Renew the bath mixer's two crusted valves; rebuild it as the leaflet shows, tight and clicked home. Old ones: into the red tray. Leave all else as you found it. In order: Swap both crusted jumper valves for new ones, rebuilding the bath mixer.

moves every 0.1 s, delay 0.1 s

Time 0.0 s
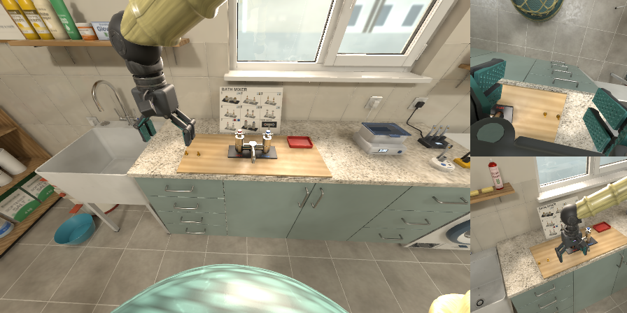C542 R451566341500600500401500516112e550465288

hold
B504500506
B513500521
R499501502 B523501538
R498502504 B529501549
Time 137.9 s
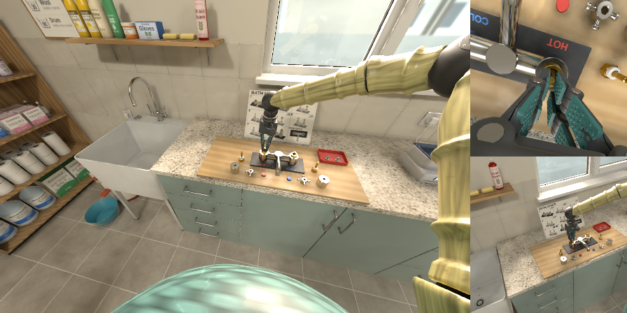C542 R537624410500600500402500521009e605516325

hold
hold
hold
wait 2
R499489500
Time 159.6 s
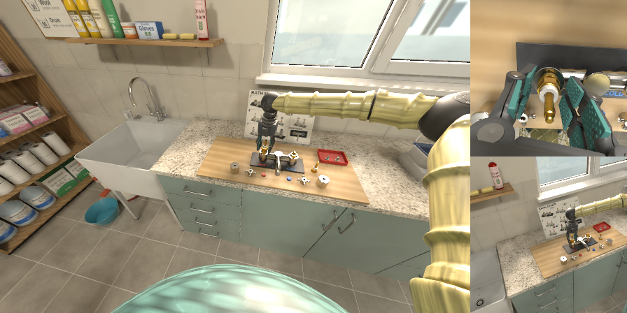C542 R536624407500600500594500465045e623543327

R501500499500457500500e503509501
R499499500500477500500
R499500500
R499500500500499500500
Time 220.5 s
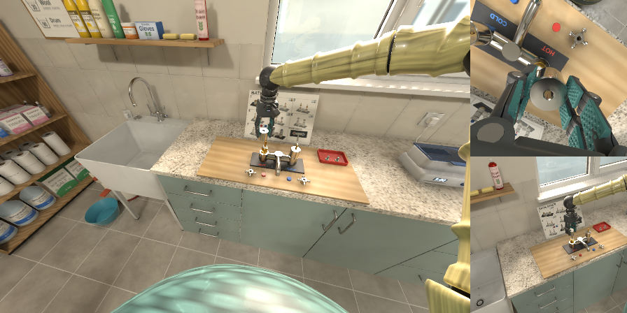C542 R533599405499600500400499495043e608508318

R503501502
hold
hold
R500506499
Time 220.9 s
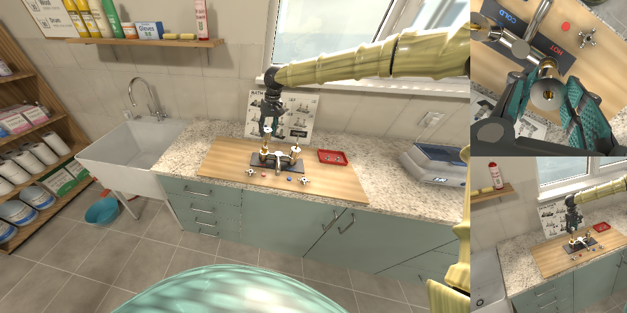C542 R536600407500600500400500493043e610509318

R500513498
R500521499
R500525500e501510507
R500524500e501511507
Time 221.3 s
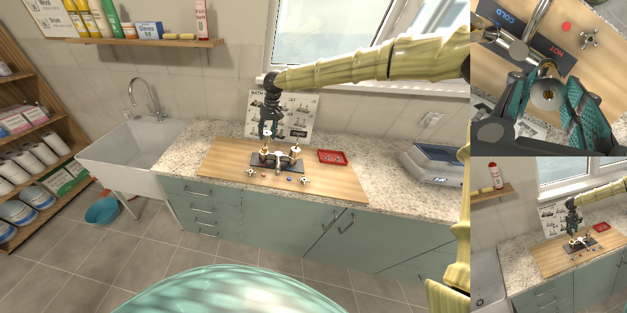C542 R536605406500600500400500493043e609510319

R500519500501501500500e500507505
R499513499501507500500e498503503
R499507499500515500500
R500505500500519500500
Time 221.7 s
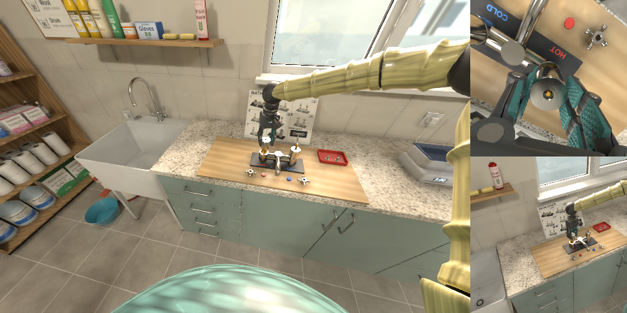C542 R536614406500600500400500498043e609514321

R500507500500518500500
R499513499500511500500
R500517499e499507505
R500514500e501508505
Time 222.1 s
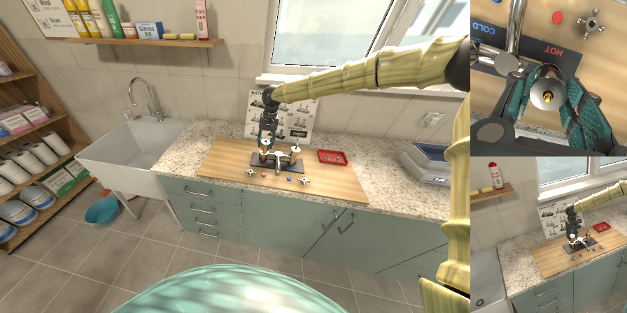C542 R536618406500600500402500521043e606512322

R500508500e500504503
Re500501501
hold
hold
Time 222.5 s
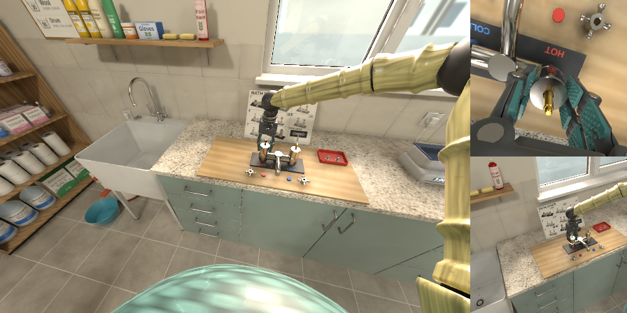C542 R536622406500600500402500522043e607514323

R499501500
R499502499
hold
hold
R500505500
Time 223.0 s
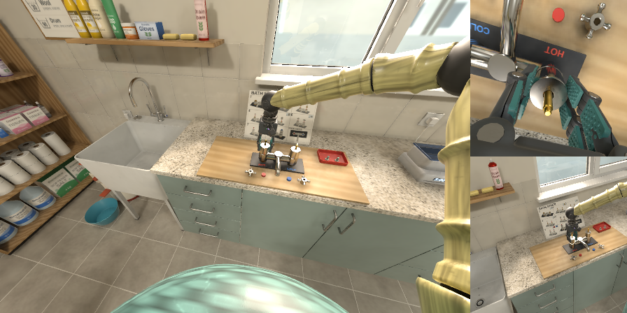C542 R536622406500600500402500522043e606514323

R500508500
R499512500
R499514500
R499514499
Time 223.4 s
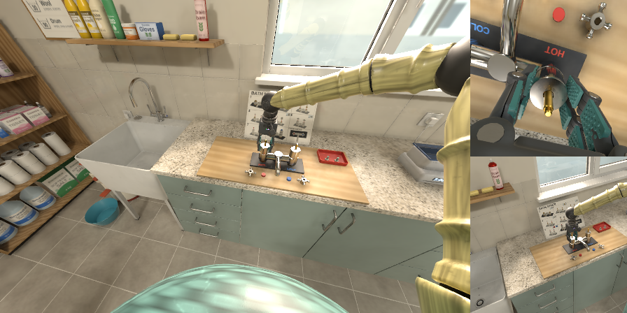C542 R536623407500600500402500522043e606515324

hold
R499509499
R499505499
R499501499e502503500
R499497499e503502500
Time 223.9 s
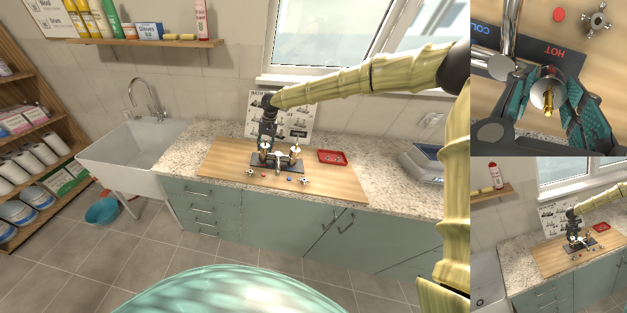C542 R536623407500600500402500522043e606514323

hold
hold
hold
R499497500500500500519
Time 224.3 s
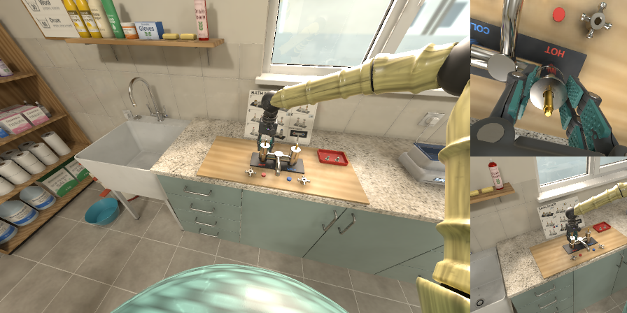C542 R536623406500600500402500522043e607514323

hold
hold
hold
hold
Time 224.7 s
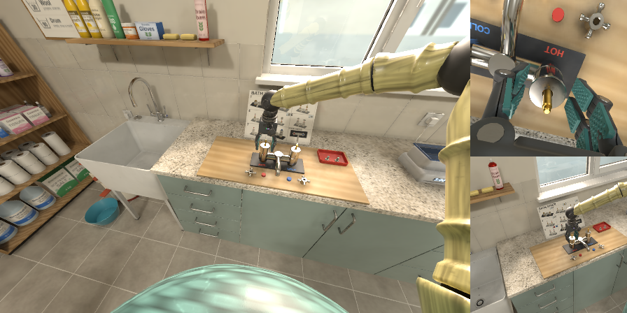C542 R536622406500600501402500522062e607514323

hold
hold
R499490499
R500478500
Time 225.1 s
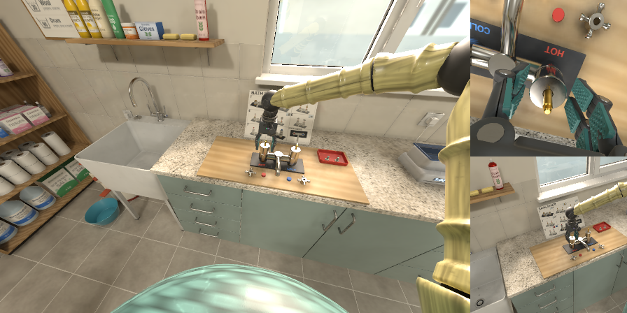C542 R536622406500600500402500522062e607514323

R500463500e502487490
R497456497499499500500e502485488
R487466483499493500500e501484487
R475484468500486500500e500487490
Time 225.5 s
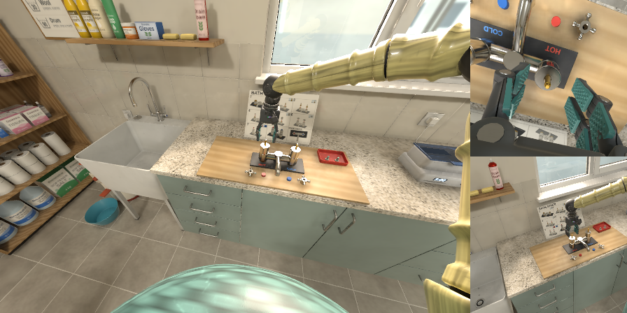C542 R535605405500600500402500520062e607509319

R471507463500481500500e500495497
R473525465500478500500e500505505
R479539472499477500500e499514511
R483546477499476500500e498520515
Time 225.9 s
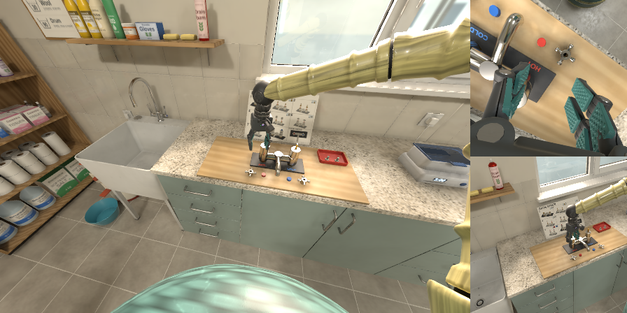C542 R524611390500600501400501490062e607506317

R486547482499476501500e499524516
R489544486500477501500e499524516
R492537490500480500500e499522514
R496527495500484500500
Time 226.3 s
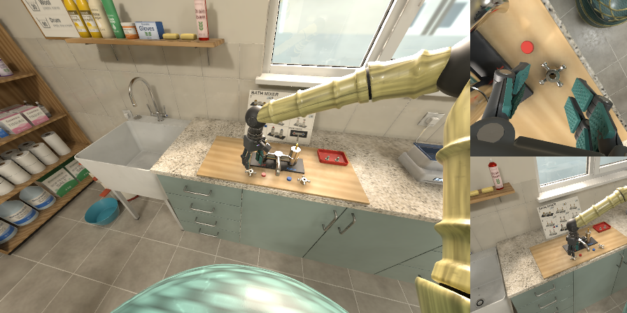C542 R518630383500600500410500456062e606515324

R498514497500491501500
R499504499500497501500
hold
hold
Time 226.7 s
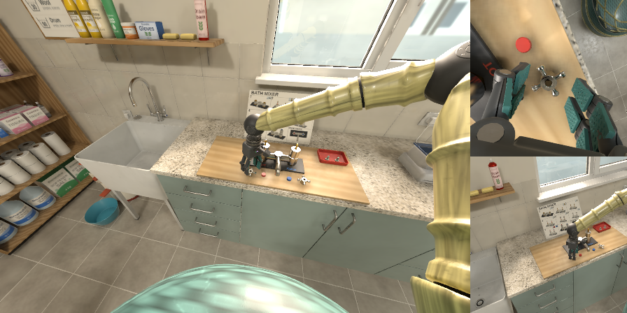C542 R517636382500600500416500446062e606520326

R500506500
R500513499
R500516499
R500515500
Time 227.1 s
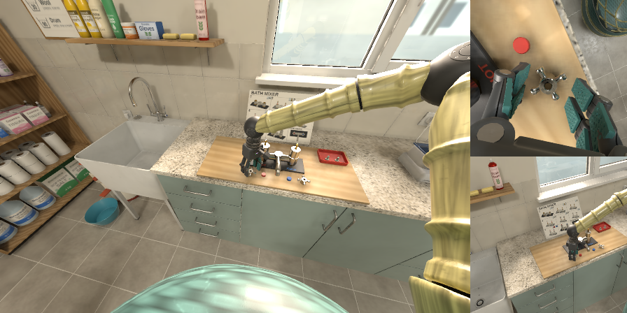C542 R517639382500600500416500446062e606521327

R500510500e499506504
R500504500e501504502
R500501500e500502501
Re500501500
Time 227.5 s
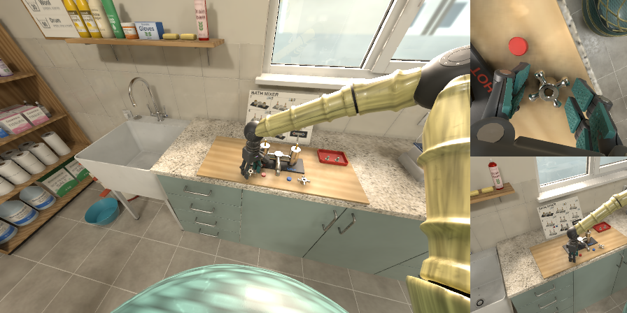C542 R517643382500600500416500446062e605523329

R499500500500500500460
R500499500500500500460
R500499500500500500460
R500500499500500500460
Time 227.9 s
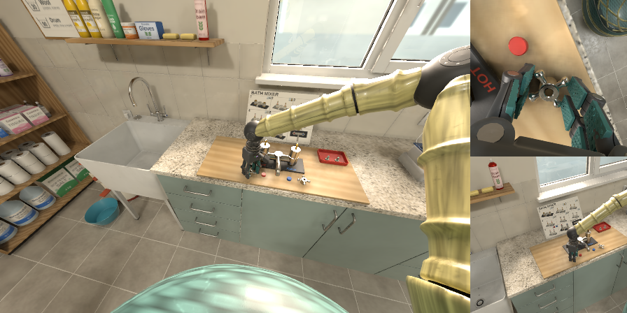C542 R517643382500600500416500446047e605523329

R499500500500500500490
R499500500500500499490
R500500500500500499490
R500500500500500500500
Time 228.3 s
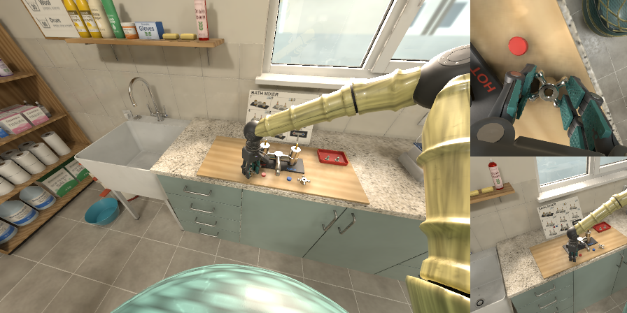C542 R517643382500600500416500446046e605523329

hold
hold
hold
R499496500
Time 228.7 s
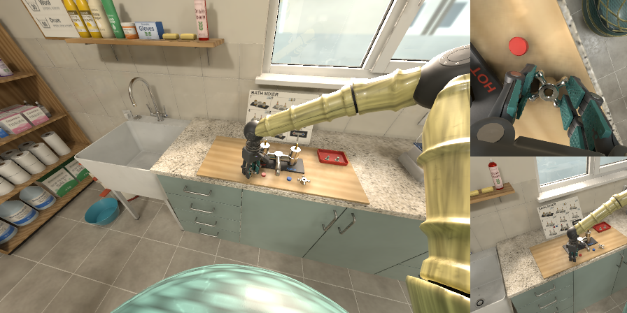C542 R517643382500600500416500446046e605523329

R500490500
R501479501500498500500e506492493
R503468503500496500500e509490490
R505459507500494500500e510487488
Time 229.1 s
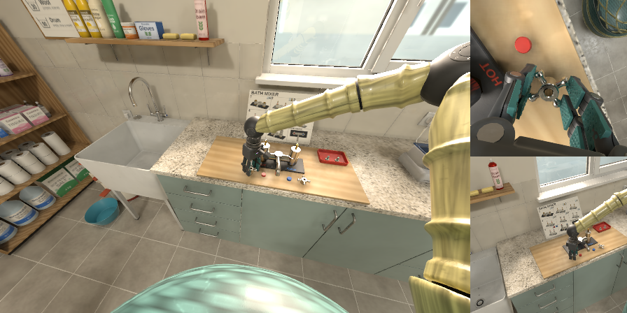C542 R518637382500600500417500445046e606521327

R506452510500493500500e510485486
R509452512500493500500e510488487
R512453516500493500500e510489487
R517459521499493500500e508493491
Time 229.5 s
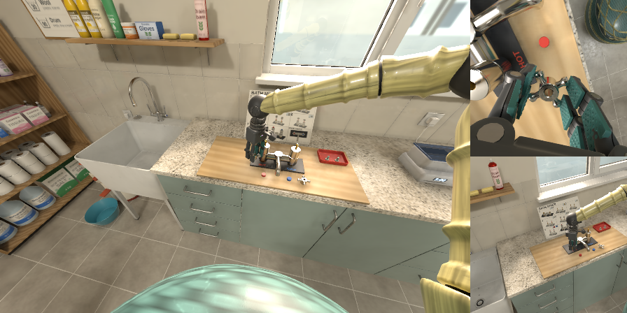C542 R522616387500600500423500436046e611515321

R520465527500493500500e507498494
R523476532500493500500e506504499
R524487533500493499500e504509503
R521496527500494499500
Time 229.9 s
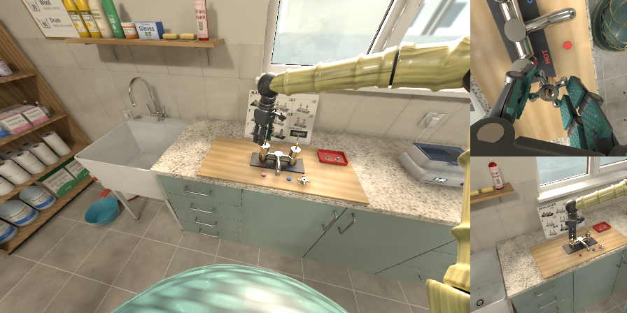C542 R531603399500600499430499428046e614515319

R515502519501496500500
R507502509501497500500
R502500502
hold
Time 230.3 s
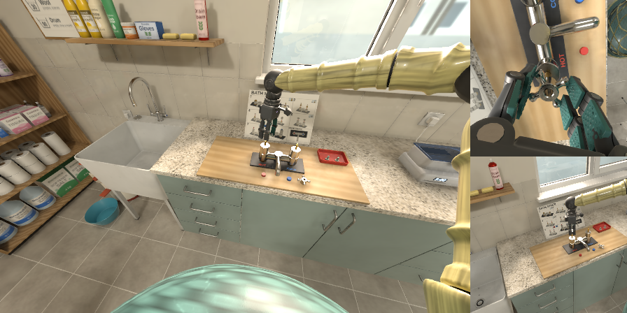C542 R536603406500600500435500424046e615518320

hold
R500508501
R500514501500502500500
R500513501500508500500
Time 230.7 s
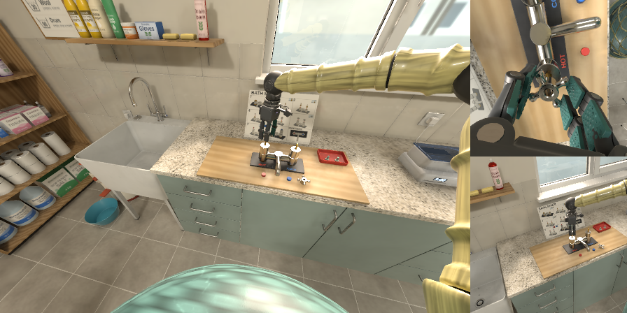C542 R536606406500600500435500424046e615518320

R499508500500515500500e498500502
R499506499500519500500e498499501
R500507499501518500500e497498501
R500511500500511500500
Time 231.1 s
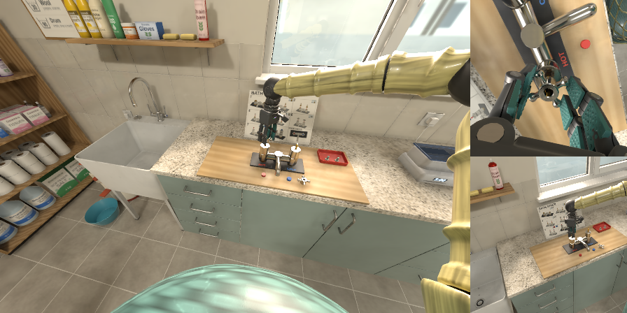C542 R536610407500600500419500441046e614519321

R500513500
R500512500
R500507500
R500502500
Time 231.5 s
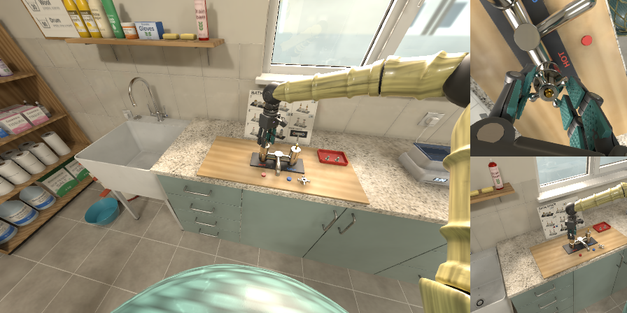C542 R536615406500600500416499446046e614520322

hold
hold
R500501500500500499516
hold
hold
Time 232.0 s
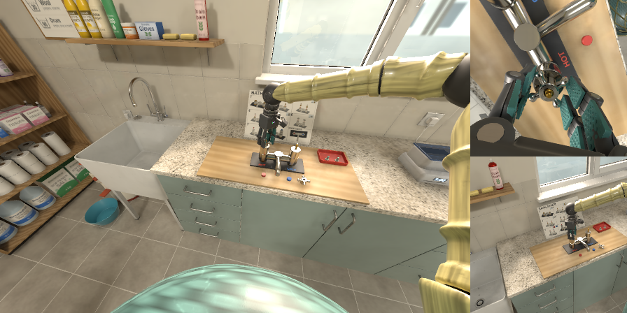C542 R536615407500600500416500446051e613520322

hold
hold
hold
R499495500
R499488500
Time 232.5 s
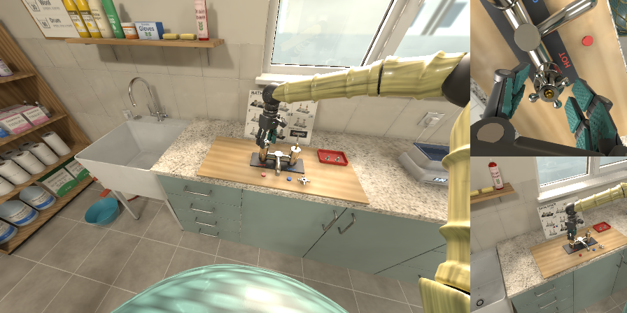C542 R536615406500600500416500446062e613520322

R500479500e502494495
R502473497e505491491
R514469488e515486481
R526470476e528485471
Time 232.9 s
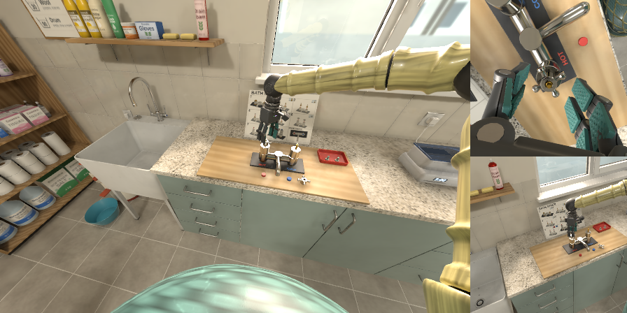C542 R538605405500600500416500446062e614517320

R536480468e537490466
R541494464e540495464
R541508465e540501465
R539517466e538507468
